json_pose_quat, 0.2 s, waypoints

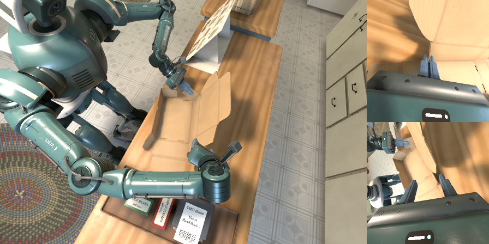R 588 -141 191, -18 65 -74, 94 -11 -33, 56. L 468 163 62, 81 -11 -57, -6 -99 10, 2. Base. Camera 543 -373 762, -7 46 -88, 95 31 9
{"right": {"position": [0.588, -0.141, 0.191], "rotation": [0.334, -0.732, -0.577, -0.137], "gripper": 0.056}, "left": {"position": [0.468, 0.163, 0.062], "rotation": [0.058, 0.886, -0.004, 0.460], "gripper": 0.002}, "base": [0.000, 0.000, 0.000]}

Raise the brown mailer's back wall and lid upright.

{"right": {"position": [0.598, -0.141, 0.193], "rotation": [0.326, -0.720, -0.598, -0.136]}, "left": {"position": [0.464, 0.161, 0.060], "rotation": [0.052, 0.876, -0.008, 0.479], "gripper": 0.000}}
